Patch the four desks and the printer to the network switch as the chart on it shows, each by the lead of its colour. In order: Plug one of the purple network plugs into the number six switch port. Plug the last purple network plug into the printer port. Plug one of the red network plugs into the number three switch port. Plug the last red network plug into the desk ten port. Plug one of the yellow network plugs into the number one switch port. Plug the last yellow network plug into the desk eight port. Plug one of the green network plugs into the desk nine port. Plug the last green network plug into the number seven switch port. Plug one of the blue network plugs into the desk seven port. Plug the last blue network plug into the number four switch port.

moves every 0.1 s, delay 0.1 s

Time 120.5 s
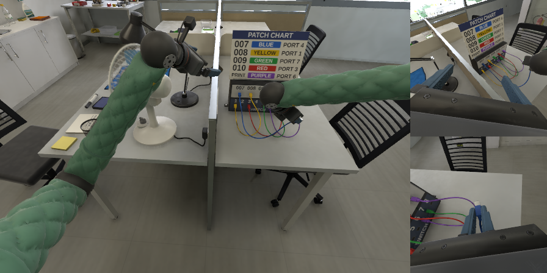C543 R598621405569568526535500406013e659535329 L505563412554541574565536433110e397630333

R484491515500481500500
R484492516500481501500
R483492517501481501500
R483492518501480500500
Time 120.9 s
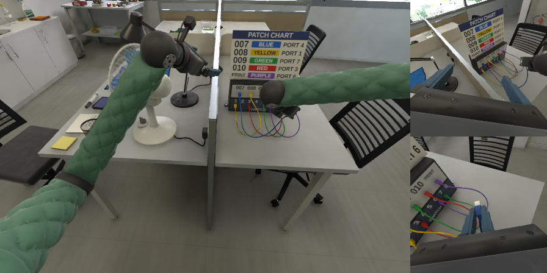C543 R591618412558568543560499420013e660534327 L505563412554541573565536433110e397630333

R482492519501480500500e497496502
R482493520500481500500
R481494522500481500500
R481495524500480500500
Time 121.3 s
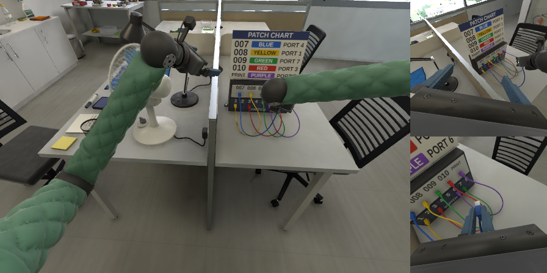C543 R584615420544568558580500440013e660532327 L505563412554541574565536433110e397630333

R481496526500480501500
R480498529500480501500e492500508
R479502534501481500500e489501512
R478507537501481500500e485505516
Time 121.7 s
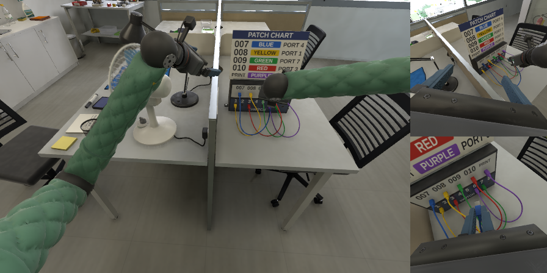C543 R577615432526569568593500464013e660532327 L505563412554542574565536433110e397630333

R480519535500483500500e484512518
R483530532500485500500e481517521
R491542524500490501500e484524519
R499547517e483529519
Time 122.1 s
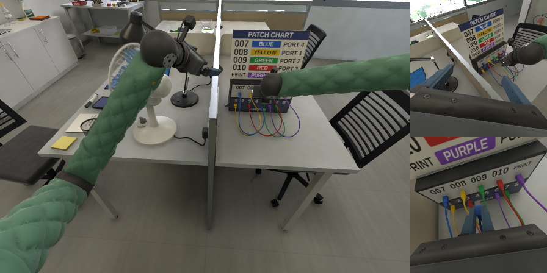C543 R569622447509569572599499488013e654534333 L505563412554542574565536433110e398630333

R505543513e484528517
R505533513500500499500e486522514
R505520512e487515512
R504511509
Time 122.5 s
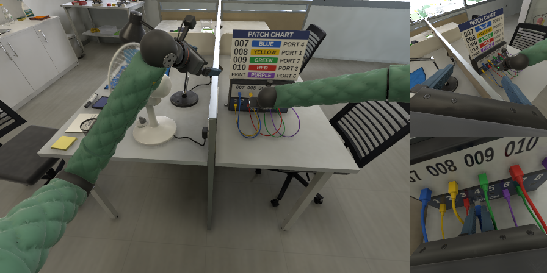C544 R569640454506569572600500492013e650543338 L505563411554542574565536433110e397630333

R503504504
hold
hold
R499499499
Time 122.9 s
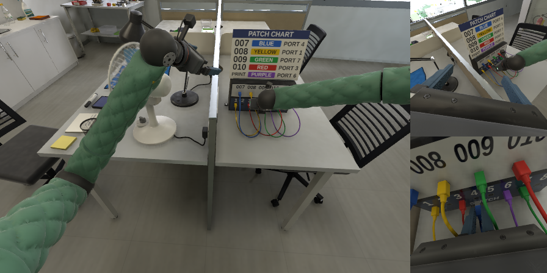C544 R571642457506569573600499492013e649544339 L505562411554541574565536433110e398629333

hold
hold
hold
R499498502
R499498505
